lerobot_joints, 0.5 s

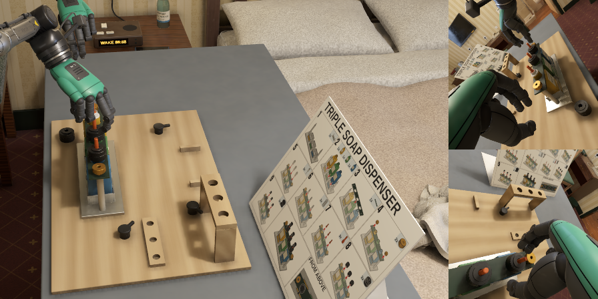R joints 145 15 -111 102 97 -94 120, 490 -23 190, 0 0 -100, 74 -67 0, 49, tips 15 15 124, 23 79 125, 7 79 126, -10 40 66, -22 39 59. L joints 122 83 -95 101 140 -73 -64, 472 281 202, 13 -27 -96, -16 94 -28, 20, tips 15 -29 125, 24 -64 125, 6 -64 126, -10 -40 66, -21 -39 59. Torso joints 172. Base. Camera 483 -1174 902, 20 80 -56, 98 -22 4
{"right_j1.pos": 144.7, "right_j2.pos": 14.6, "right_j3.pos": -111.4, "right_j4.pos": 102.0, "right_j5.pos": 96.7, "right_j6.pos": -93.7, "right_j7.pos": 120.0, "right_grip.pos": 51, "right_thumb_x.pos": 15.1, "right_thumb_y.pos": 14.7, "right_thumb_z.pos": 124.2, "right_index_x.pos": 23.5, "right_index_y.pos": 79.0, "right_index_z.pos": 125.2, "right_middle_x.pos": 6.8, "right_middle_y.pos": 79.1, "right_middle_z.pos": 125.5, "right_ring_x.pos": -10.1, "right_ring_y.pos": 40.1, "right_ring_z.pos": 65.8, "right_little_x.pos": -21.7, "right_little_y.pos": 39.3, "right_little_z.pos": 59.1, "left_j1.pos": 121.8, "left_j2.pos": 83.2, "left_j3.pos": -94.9, "left_j4.pos": 101.1, "left_j5.pos": 140.1, "left_j6.pos": -73.4, "left_j7.pos": -63.9, "left_grip.pos": 21, "left_thumb_x.pos": 15.1, "left_thumb_y.pos": -29.1, "left_thumb_z.pos": 124.6, "left_index_x.pos": 24.0, "left_index_y.pos": -64.4, "left_index_z.pos": 125.3, "left_middle_x.pos": 6.2, "left_middle_y.pos": -64.4, "left_middle_z.pos": 125.8, "left_ring_x.pos": -10.0, "left_ring_y.pos": -40.0, "left_ring_z.pos": 66.0, "left_little_x.pos": -21.1, "left_little_y.pos": -39.3, "left_little_z.pos": 59.2, "t1.pos": 171.8, "forward.pos": 0.0, "left.pos": 0.0, "turn_left.pos": 0.0}

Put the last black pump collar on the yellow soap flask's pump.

{"right_j1.pos": 143.2, "right_j2.pos": 2.6, "right_j3.pos": -104.2, "right_j4.pos": 97.0, "right_j5.pos": 94.4, "right_j6.pos": -87.8, "right_j7.pos": 110.1, "right_grip.pos": 52, "right_thumb_x.pos": 15.4, "right_thumb_y.pos": 14.3, "right_thumb_z.pos": 124.2, "right_index_x.pos": 23.5, "right_index_y.pos": 79.1, "right_index_z.pos": 125.2, "right_middle_x.pos": 6.8, "right_middle_y.pos": 79.1, "right_middle_z.pos": 125.5, "right_ring_x.pos": -10.2, "right_ring_y.pos": 40.9, "right_ring_z.pos": 65.4, "right_little_x.pos": -21.1, "right_little_y.pos": 39.5, "right_little_z.pos": 58.8, "left_j1.pos": 121.8, "left_j2.pos": 83.1, "left_j3.pos": -94.9, "left_j4.pos": 101.1, "left_j5.pos": 140.1, "left_j6.pos": -73.4, "left_j7.pos": -63.9, "left_grip.pos": 21, "left_thumb_x.pos": 15.1, "left_thumb_y.pos": -28.9, "left_thumb_z.pos": 124.6, "left_index_x.pos": 24.1, "left_index_y.pos": -64.5, "left_index_z.pos": 125.3, "left_middle_x.pos": 6.2, "left_middle_y.pos": -64.3, "left_middle_z.pos": 125.8, "left_ring_x.pos": -10.0, "left_ring_y.pos": -40.0, "left_ring_z.pos": 66.2, "left_little_x.pos": -21.6, "left_little_y.pos": -39.3, "left_little_z.pos": 58.7, "t1.pos": 171.9, "forward.pos": 0.0, "left.pos": 0.2, "turn_left.pos": 0.0}
